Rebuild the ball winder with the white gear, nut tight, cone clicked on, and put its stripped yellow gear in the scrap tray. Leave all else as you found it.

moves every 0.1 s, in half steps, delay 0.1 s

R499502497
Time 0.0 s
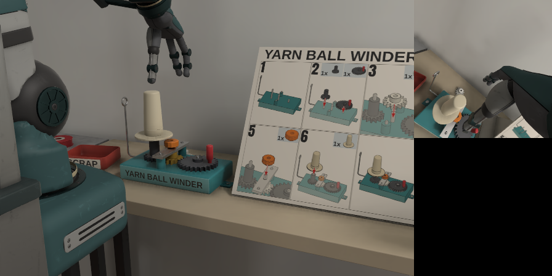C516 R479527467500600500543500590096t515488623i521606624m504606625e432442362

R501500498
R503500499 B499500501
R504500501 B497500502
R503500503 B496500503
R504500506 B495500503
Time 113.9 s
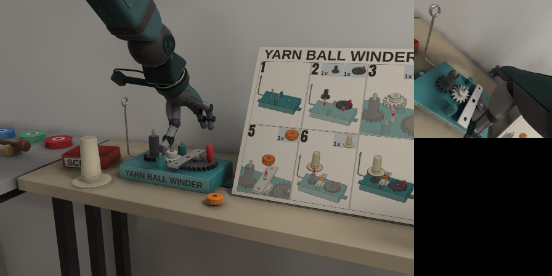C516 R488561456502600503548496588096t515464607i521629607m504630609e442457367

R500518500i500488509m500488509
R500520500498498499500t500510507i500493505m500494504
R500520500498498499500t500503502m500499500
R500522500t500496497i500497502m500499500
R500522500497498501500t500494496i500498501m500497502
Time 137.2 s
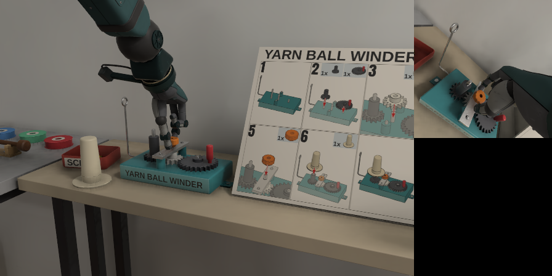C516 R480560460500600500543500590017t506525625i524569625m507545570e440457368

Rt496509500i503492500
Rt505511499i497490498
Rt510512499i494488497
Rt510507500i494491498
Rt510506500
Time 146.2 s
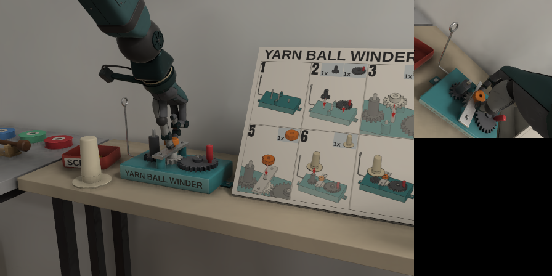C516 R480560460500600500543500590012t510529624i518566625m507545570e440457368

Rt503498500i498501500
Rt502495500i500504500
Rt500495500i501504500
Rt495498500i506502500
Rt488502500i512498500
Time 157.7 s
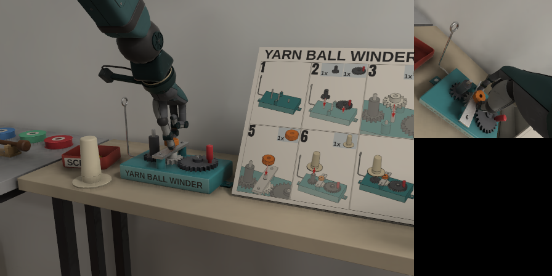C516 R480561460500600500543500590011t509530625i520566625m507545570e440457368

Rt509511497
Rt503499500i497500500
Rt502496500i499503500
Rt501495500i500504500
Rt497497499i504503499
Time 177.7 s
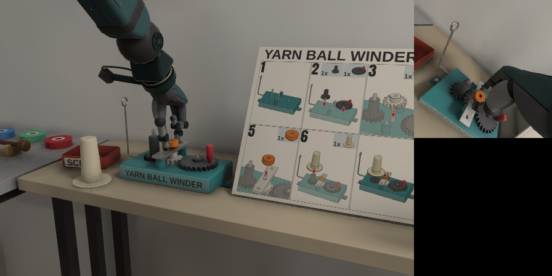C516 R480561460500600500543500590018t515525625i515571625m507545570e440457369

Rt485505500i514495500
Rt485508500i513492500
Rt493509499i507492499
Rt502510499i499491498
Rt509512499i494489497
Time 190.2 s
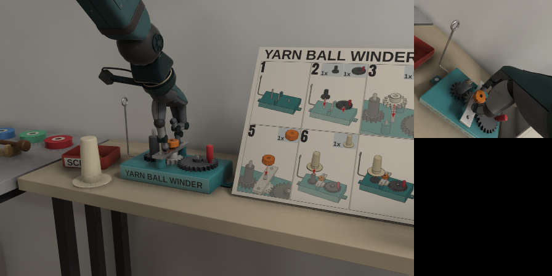C516 R480561460500600500543500590019t516523624i515570625m507544574e440458369

Rt500505500i500495500
R500504500i500501500
Rt499500500i500498500
R501506498t500504499i501493499m500500499
Rt500509497i501488497m500500497
Rt501511497i502487496
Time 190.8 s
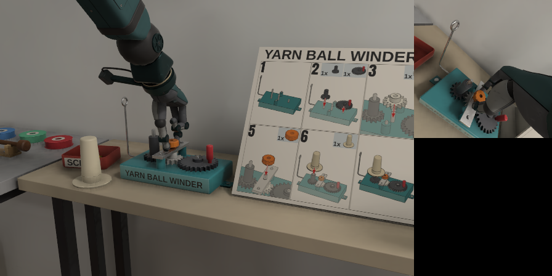C516 R480561460500600500543500590013t515527624i515567626m507544573e440458369

Rm500500497
Rt501511498i502487497m500500497
R500506500t501511497m500500497
Rm500500497
hold
Rm500500497
hold
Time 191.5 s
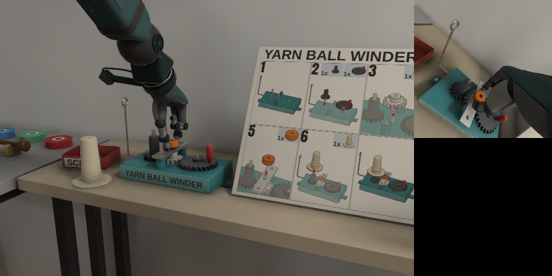C516 R480562460500600500544500590013t515527624i516566625m507544567e440458369

Rm500500497
hold
hold
Rm500501499
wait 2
R500502500500500500500t501508498i501491498
R500500500t500502500i500497500
Rt500499500i500501500
R500498500t500497500i500503500
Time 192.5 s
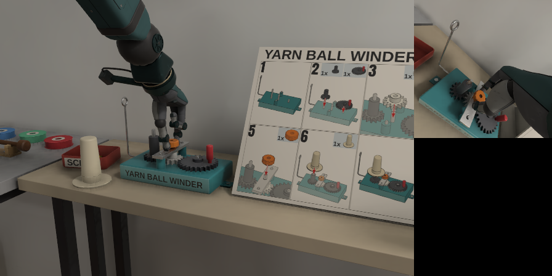C516 R480561460500600500543499590015t515526624i515567626m507545563e440458369

hold
hold
Ri500501500m500499504
Rm500498507
Rt500505500i500494499m499499510
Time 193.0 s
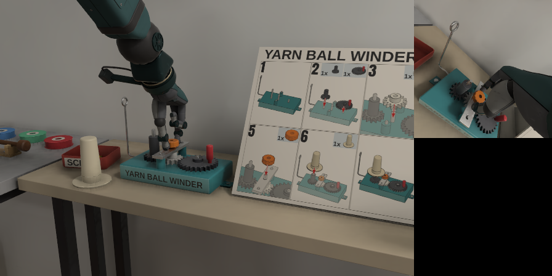C516 R480561460500600500543499590018t515524624i515570626m507544565e440457369

hold
Ri500494500
Rt500502499i500497499
Rt501506498i501493498m500500499
Rt501510498i502490497m500500497
hold
Rm500500497
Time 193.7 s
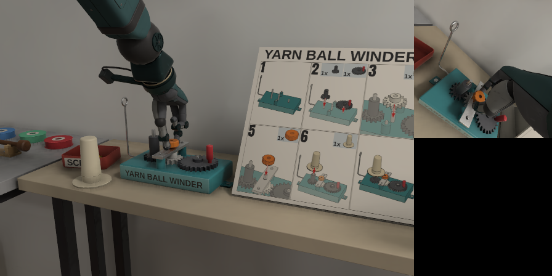C516 R480561460500600500543500590013t515526624i516566625m506543572e440458369

Rm500500497
Rm500500497
hold
Rm500500497
hold
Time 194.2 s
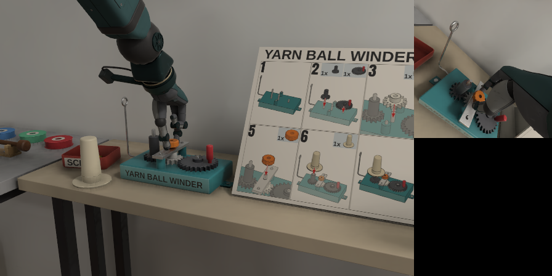C516 R480561460500600500543500590013t515527624i516566625m506543568e440458369

Rm500500497
hold
Rm500501498
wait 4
Rt501505499i501495499m500500501
Rt500496500i500504500m500500502
Rt498495500i502505500m500500503
Rt492498500i507502500m500500503
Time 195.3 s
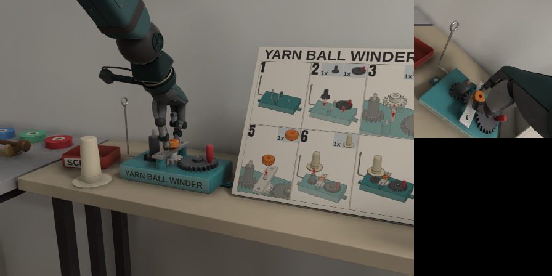C516 R480561460500600500543500590016t515525624i516568625m506544565e440457369

Rt486503500i513497500
Rt485507500i515493500m500500502
Rt490509500i510492500
Rt499509500i502491499m500500502
Rt506511500i495489498
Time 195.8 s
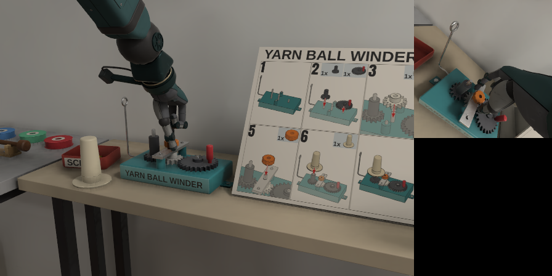C516 R480561460500600500543499590010t498529625i533564625m506544568e440457369

Rt509512499i492488497
Rt510507500i494492498
Rt510506499i494492497
Rt511506499i494493497m500500501
Rt512506498i493493496
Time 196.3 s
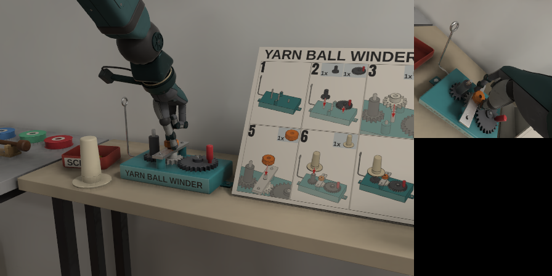C516 R480561460500600500543499590003t501534625i530560626m506544569e440457369

Rt513506498i492493497
Rt515507498i492493497
Rt515507498i492492497
Rt516509498i493491497
Rt517510498
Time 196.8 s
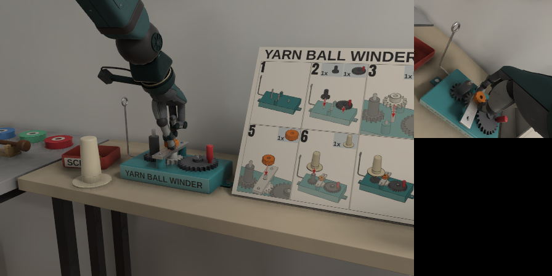C516 R480561461501600500543499590010t504530623i519564625m506544570e440458369

Rt512497501i497503500
Rt511494501i498505500
Rt510494501i499506500
Rt498497500i504503500
Rt489501500i512499500
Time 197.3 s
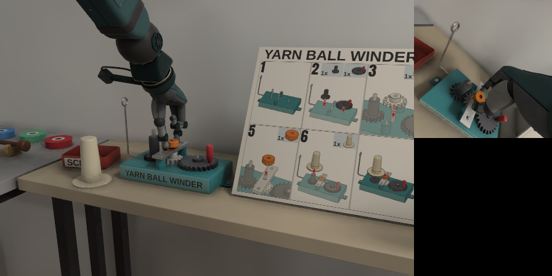C516 R480561461500600500543499590018t516524625i515569625m506544570e440457369

Rt483506500i516494500
Rt485509500i514492500
Rt494509499i506491499
Rt504511499i498490498
Rt509512499i493488497
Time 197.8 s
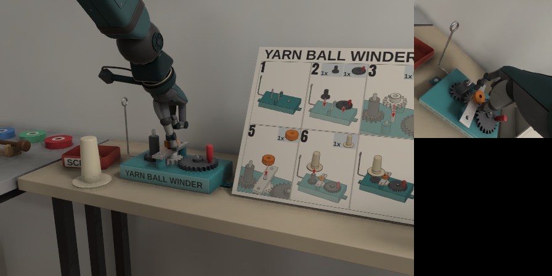C516 R480561460500600500543500590008t497530625i533563625m506544570e440457369

Rt510507500
Ri494492498
Rt510506499i494493497
Rt510506499i493493497
Rt512506498i493493496
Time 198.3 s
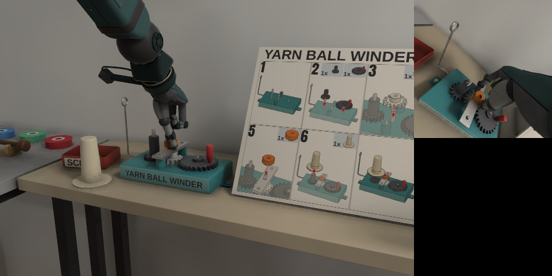C516 R480561460500600500543499590004t501533624i529560625m506544570e440457369

Rt513506498i493493497
Rt515507498i493493497
Rt515507498i493492497
Rt515508498
Rt512509498
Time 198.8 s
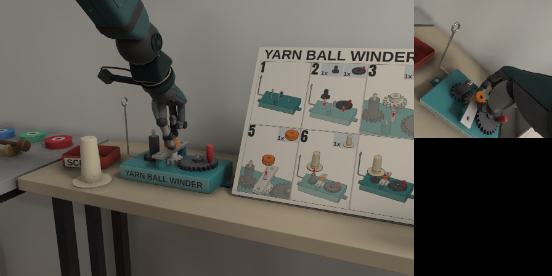C516 R480561461501600500543499590009t504530623i520564625m506544570e440458369

Rt510504500i499496499
Rt508496501i499503500
Rt508493501i499506500
Rt507494501
Rt503497500
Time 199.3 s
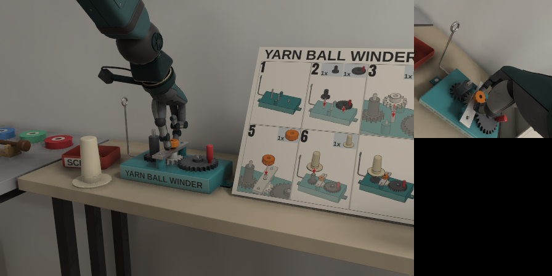C516 R480561461500600500543499590017t512524624i517569625m506544570e440458369

Rt502499500i499502500
Ri499501500
Rt499500500
Rt501500500i499500500m500499503
Rm500499504
Rt501496500i499504500
R500494500t500495500i499505500
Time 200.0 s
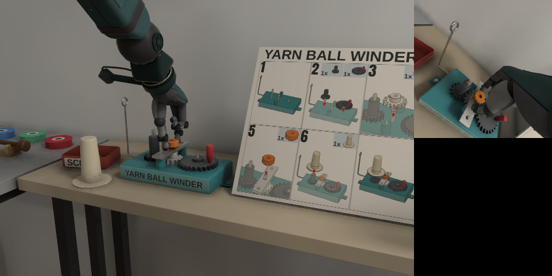C516 R480561460500600500543499590020t515522624i516571625m506543573e440457369

R500482500
R496468499
R492458499
R472458497500496500500
R446464492500490500500
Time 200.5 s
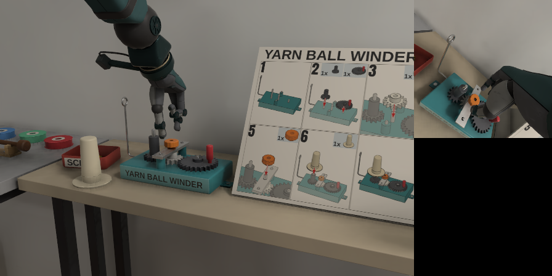C516 R479553460500600501543499590027t514518624i515576625m506543574e438455366

R423474491498486499500
R411482489497486501500
R406492490499484502500
R405498489500484500500
R411504489500484500500
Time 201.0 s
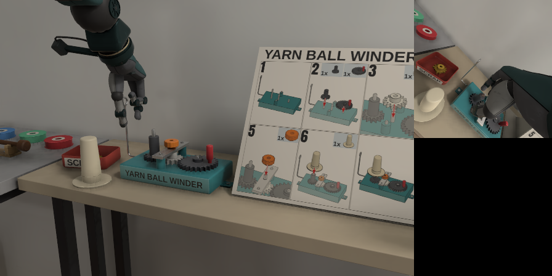C516 R458547457500600500531500595027t515518624i515576625m506543574e430449358

R420510492499486502500
R434514495499488502500
R449518496500490500500
R465518497500494500500
R479518499
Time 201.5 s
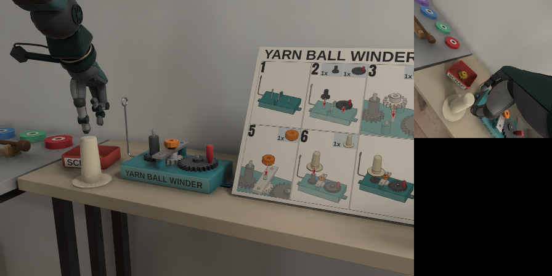C516 R441550455500600500520499598027t515518624i515576625m506543574e424447356

hold
R496506501500498500500
hold
hold
hold
R500514500
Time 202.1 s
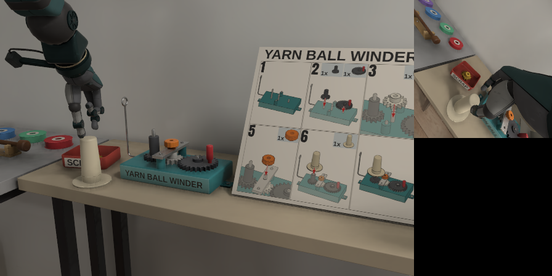C516 R439552455500600500519500598027t515518624i515576625m506543574e424448357

R500528500
R502536501
R502536501
R500528500
R500520500
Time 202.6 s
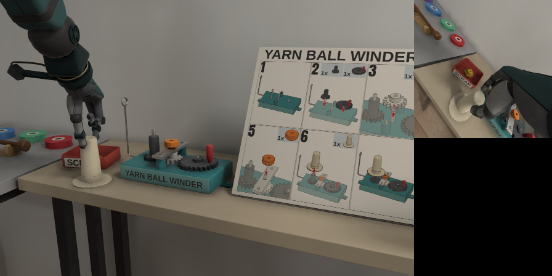C516 R439558455500600500519500598027t515518624i515576625m506543574e425450360

hold
hold
R500502500
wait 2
Rt500505500i500496500
hold
